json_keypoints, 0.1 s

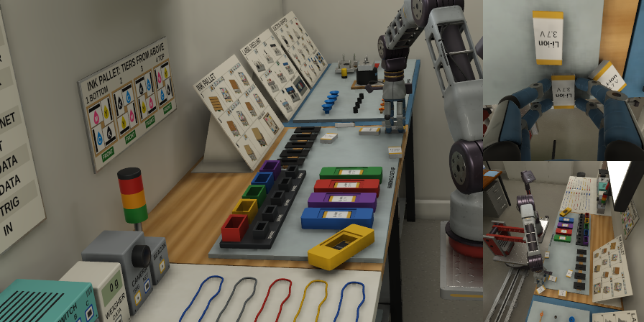R 553 -558 832, 0 0 -100, -4 -100 0, 36, tips 18 -26 146, 18 26 146, -18 27 146, -18 -27 146. Base. Camera 406 1586 1506, 28 -90 -33, -96 -26 -11
{"arm": {"points": [553.1, -557.8, 951.6, 554.7, -529.6, 831.6, 552.3, -586.0, 831.6], "thumb": [18.4, -26.1, 146.4], "index": [18.4, 26.3, 146.3], "middle": [-18.4, 26.7, 146.4], "ring": [-18.4, -26.7, 146.2]}, "base": [0.0, 0.0, 0.000]}

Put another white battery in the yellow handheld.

{"arm": {"points": [553.1, -557.8, 951.7, 554.3, -538.6, 831.7, 552.7, -577.1, 831.7], "thumb": [18.4, -22.0, 145.6], "index": [18.4, 20.5, 146.3], "middle": [-18.4, 20.6, 145.4], "ring": [-18.4, -21.4, 145.3]}}
